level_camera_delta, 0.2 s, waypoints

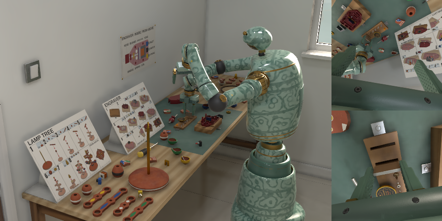R 152 1027 2504, 1 100 0, 89 -1 -46, 47. L 106 703 2160, -8 87 48, -98 1 -19, 110. Base. Camera 1079, 0 38 93, 100 -1 0

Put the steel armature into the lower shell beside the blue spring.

R505462496500500501497 L501500500500499500500 B500500500
